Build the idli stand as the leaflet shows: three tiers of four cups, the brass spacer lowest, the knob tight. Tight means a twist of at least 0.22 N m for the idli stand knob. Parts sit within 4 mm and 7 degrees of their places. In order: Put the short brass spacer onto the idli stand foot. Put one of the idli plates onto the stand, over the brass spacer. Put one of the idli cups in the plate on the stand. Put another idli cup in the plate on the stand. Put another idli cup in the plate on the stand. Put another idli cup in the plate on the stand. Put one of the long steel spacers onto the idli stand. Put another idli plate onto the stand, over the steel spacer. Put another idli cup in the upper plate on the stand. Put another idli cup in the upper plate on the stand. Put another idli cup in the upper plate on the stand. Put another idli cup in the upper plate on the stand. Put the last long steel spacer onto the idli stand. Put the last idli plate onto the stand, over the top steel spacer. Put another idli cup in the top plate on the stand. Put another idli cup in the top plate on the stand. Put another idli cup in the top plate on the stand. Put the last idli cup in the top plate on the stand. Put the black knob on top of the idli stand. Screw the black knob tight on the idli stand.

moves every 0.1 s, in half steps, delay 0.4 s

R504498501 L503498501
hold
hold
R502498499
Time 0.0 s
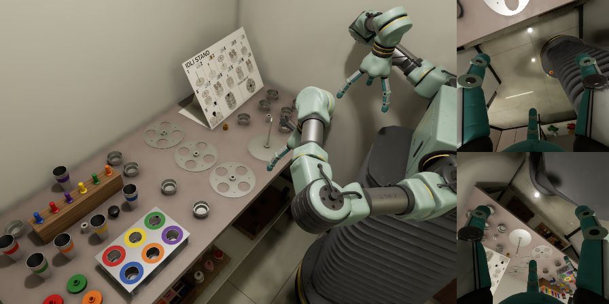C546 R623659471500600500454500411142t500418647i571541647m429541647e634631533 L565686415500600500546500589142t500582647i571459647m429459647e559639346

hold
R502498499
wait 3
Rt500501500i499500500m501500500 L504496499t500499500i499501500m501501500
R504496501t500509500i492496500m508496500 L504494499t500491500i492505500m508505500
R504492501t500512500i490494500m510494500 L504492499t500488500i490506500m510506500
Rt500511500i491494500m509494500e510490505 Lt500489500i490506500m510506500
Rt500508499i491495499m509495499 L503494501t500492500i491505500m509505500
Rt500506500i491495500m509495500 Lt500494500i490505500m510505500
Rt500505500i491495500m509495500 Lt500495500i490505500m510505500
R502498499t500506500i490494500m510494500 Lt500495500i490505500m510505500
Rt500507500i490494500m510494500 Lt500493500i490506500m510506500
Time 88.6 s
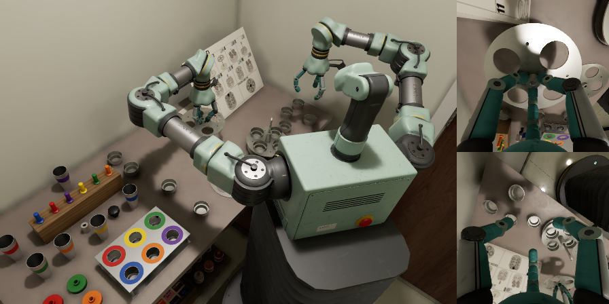C546 R593689518500600500440500420073t500455647i539523646m461523646e656633485 L495706493500600500600500504017t500517646i514492647m486492646e456647435

L639458473500470500500
L639470473499472498500
L634486475499472498500
L623500477499472498500
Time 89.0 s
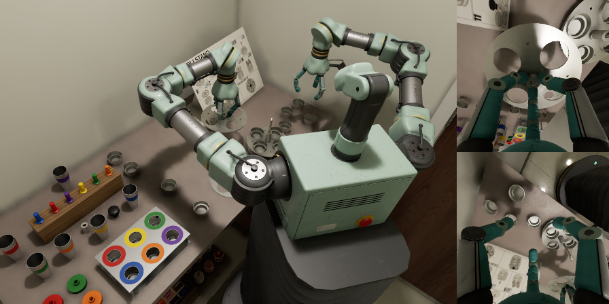C546 R593689518500600500440500420073t500455647i539523646m461523646e656633485 L515696489500600500598500520017t500517646i514492647m486492646e465643443

L601508481500472500500e573524548
L576510486500472500500
L545508490
R499498496
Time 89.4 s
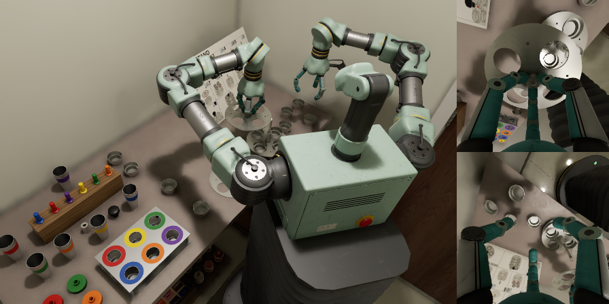C546 R593689518500600500440500420073t500455647i539523646m461523646e656633485 L537692485500600500594500535017t500517646i514492647m486492646e478642452

hold
hold
hold
hold
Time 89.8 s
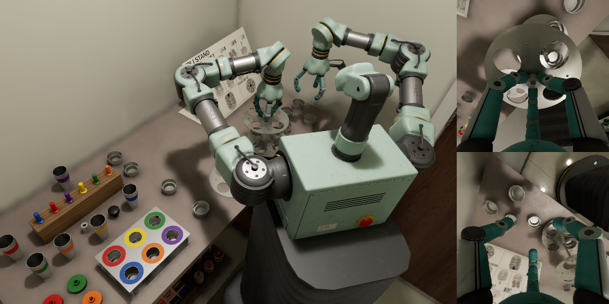C546 R593689518500600500440500420073t500455647i539523646m461523646e656633485 L550694484500600500588500548017t500517646i514492647m486492646e485645457

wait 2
R499496496 L496498499
R497496497
hold
Lt500487493m515511491
hold
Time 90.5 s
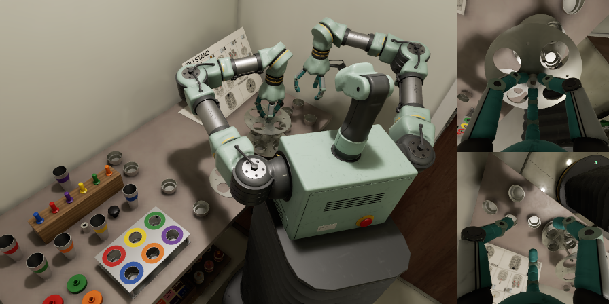C546 R593689518500600500440500420073t500455647i539523646m461523646e656634485 L550694483500600500588500548017t500517646i514492647m486492646e485645457

hold
L509500507500498500500
L517502517
L523504524
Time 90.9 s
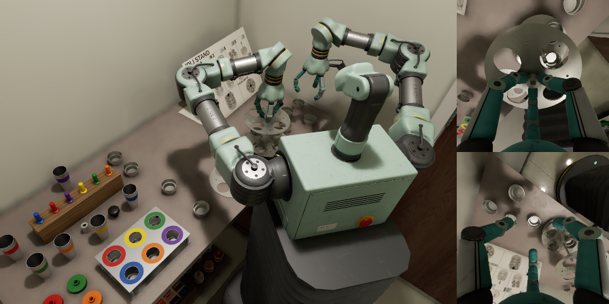C546 R593689518500600500440500420073t500455647i539523646m461523646e655633485 L549695484500600500588500548017t500517646i514492647m485492646e485645457

L524504525502500499500
L521502522
L518502519
L514504514
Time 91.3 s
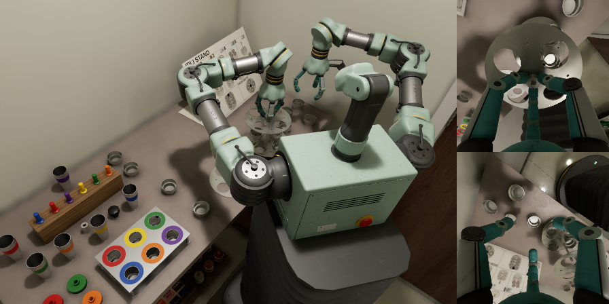C546 R593689518500600500440500420073t500455647i539523646m461523646e655633485 L551695486500600500587500549017t500517646i514492647m485492646e488645458

L509506507
L505508502
L502508499
L499508498
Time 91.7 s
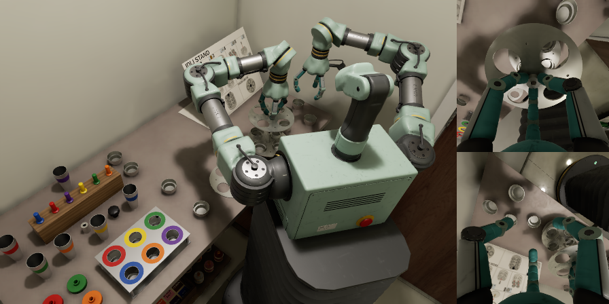C546 R593689518500600500440500420073t500455647i539523646m461523646e655633485 L554696490500600500587500549017t500517646i514492647m485492646e491645460

L499508498
L499506498
hold
Li485511491m516509492
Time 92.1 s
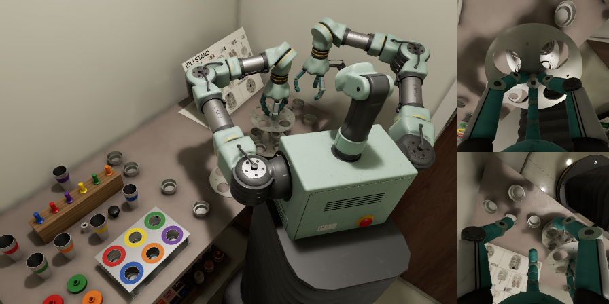C546 R593689518500600500440500420073t500455647i539523646m461523646e655633485 L555698491500600500587500549017t500517646i514492647m485492646e492647460

hold
hold
L499508496
L499520496
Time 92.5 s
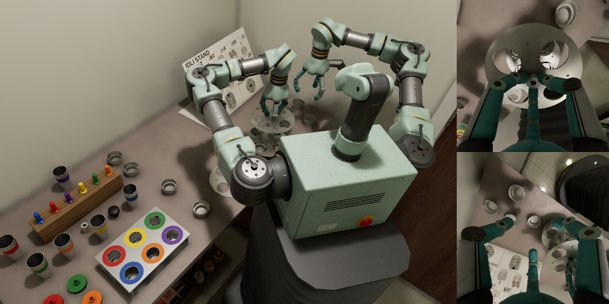C546 R593689518500600500440500420073t500455647i539523646m461523646e655633485 L555699491500600500587500549017t500517646i514492647m485492646e492647460

L499540496503500501500
L499554496m515510491
L499564496
L499566496
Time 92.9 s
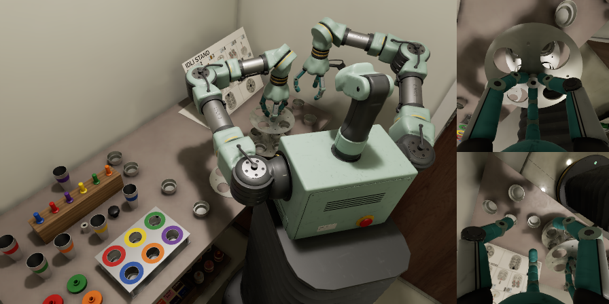C546 R593689518500600500440500420073t500455647i539523646m461523646e655633485 L555700491500600500587500549017t500517646i515492647m486492647e492648461

L499558496
L499546498
L499528498
L499516498
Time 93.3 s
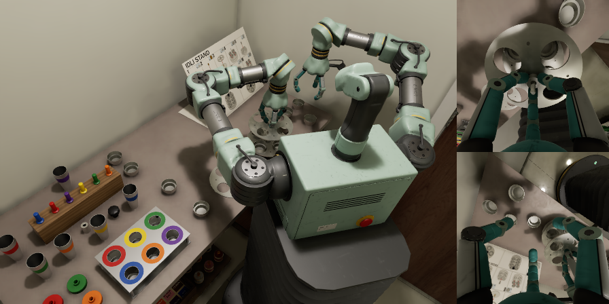C546 R593689518500600500440500420073t500455647i539523646m461523646e655633485 L555710491500600501587500549017t500517646i515492647m486492647e491654461

hold
hold
hold
Lt500490495i488508493m511508493
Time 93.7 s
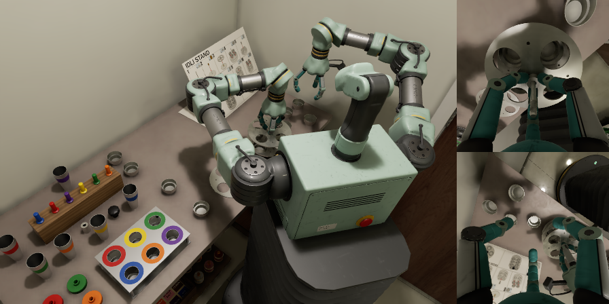C546 R593689518500600500440500420073t500455647i539523646m461523646e655633485 L555717491500600501587500549017t500517646i515492647m486492647e491659461

L499496496t500496499i496503498m504503498
Lt500501500i501500500m499500500
L499492496t500502500i502499500m498499500
L499478498t500503500i503498500m497498500
R499500496 L499460498t500504500i503498500m497498500
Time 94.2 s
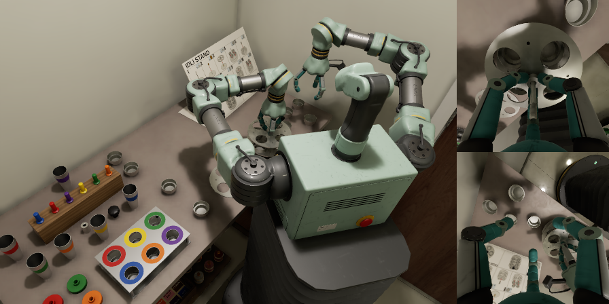C546 R593689518500600500440500420073t500455647i539523646m461523646e655633485 L555717491500600501587500549018t500518646i515492647m486492647e491659461

R492512496 L499430498t500512500i510494500m489493500e504460501
R483528495 L499408498t500519500i516490500m483490500e506446500
R471554496 L499400498t500521500i520488500m480488500e506440498
R458576496 L497408497
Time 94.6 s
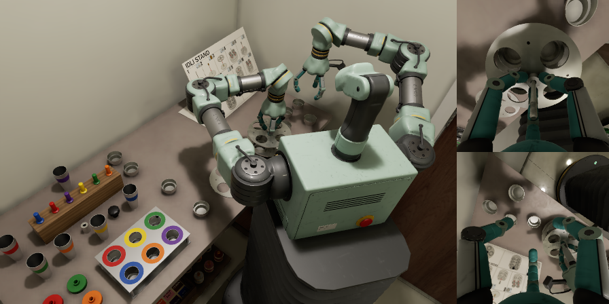C546 R593689518500600500440500420073t500455647i539523646m461523646e655634485 L555715491500600501587500549024t500521647i517491647m483491647e491657461

R444598497 L481432494
R435612498 L459458491
R436612500 L424478489
R442606499 L393492485
